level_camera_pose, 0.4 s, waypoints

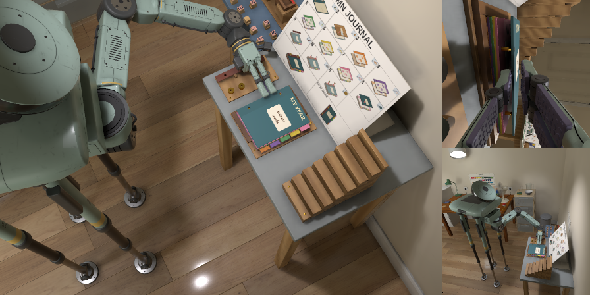R 94 1369 727, 45 18 -87, 8 -98 -16, 12. Base. Camera 2198, -3 93 37, 100 3 0
R524842432545518413508402484012 B500500500

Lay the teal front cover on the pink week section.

R522841435545525414512403478030
